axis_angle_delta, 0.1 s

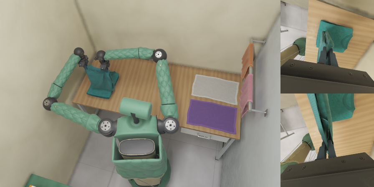R 659 302 1206, 0 0 -100, 97 -25 0, 7. L 713 507 1207, 0 0 -100, 97 -26 0, 8. Base. Camera -565 -146 2698, 54 8 -84, -1 -100 -10

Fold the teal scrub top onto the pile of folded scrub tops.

right position: -0.5 0.8 -0.2; gripper: 0.5
left position: -0.4 0.7 -0.1; gripper: 0.5
base: 0.0 0.0 0.0
